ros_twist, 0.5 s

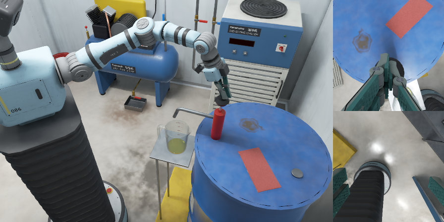R 553 -212 1126, 0 0 -100, 0 -100 0, 120. L 356 687 1261, 30 30 -91, 50 -86 -12, 0. Camera 952 134 1943, -64 32 -70, 46 89 -1

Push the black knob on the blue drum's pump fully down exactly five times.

right_twist: {linear: {x: 0.000, y: 0.000, z: 0.000}, angular: {x: 0.00, y: 0.00, z: 0.00}}
right_gripper: {position: 0.120}
left_twist: {linear: {x: 0.000, y: 0.001, z: 0.030}, angular: {x: 0.00, y: 0.00, z: 0.00}}
left_gripper: {position: 0.000}
